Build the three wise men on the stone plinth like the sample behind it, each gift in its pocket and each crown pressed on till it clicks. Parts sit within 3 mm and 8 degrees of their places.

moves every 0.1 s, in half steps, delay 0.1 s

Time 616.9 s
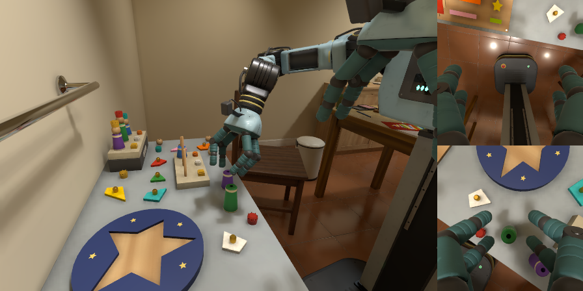C522 R507560360466587464426499568042t519471631i519529631m481529631r481471631e549508453 L547518309500600500462500592112t519566631i519434631m481434631r481566631e600477256

hold
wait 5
R502498501
hold
hold
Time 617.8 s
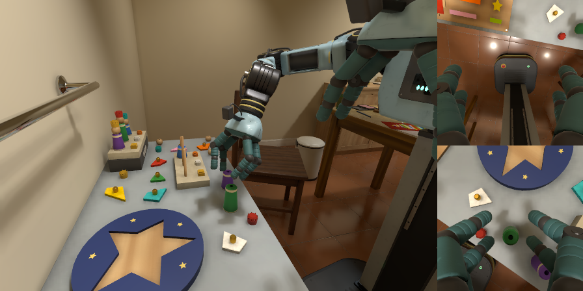C522 R507562360466587463426500567042t519471631i519529631m481529631r481471631e548509453 L547518309500600500462500592112t519566631i519434631m481434631r481566631e601477256

hold
R502518501
R500538500e498506496
R501554498
R503556499
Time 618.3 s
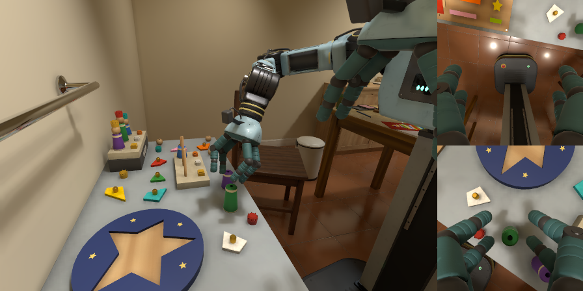C522 R507565360466587463426500567042t519471631i519529631m481529631r481471631e549509453 L547518309500600500462500592112t519566631i519434631m481434631r481566631e601477256

R503546499
R504534500
R503520499
hold
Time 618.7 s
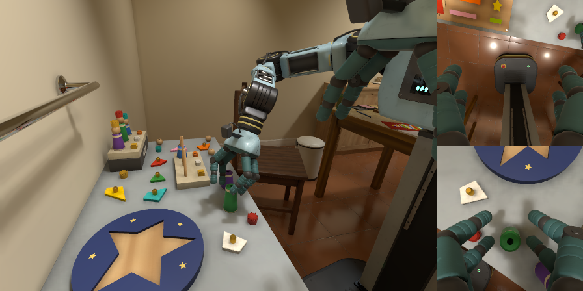C522 R507572360466587463426500567042t519471631i519529631m481529631r481471631e548511452 L547518309500600500462500592112t519566631i519434631m481434631r481566631e601477256

hold
R502500501
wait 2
Rm500497501r500503501
hold
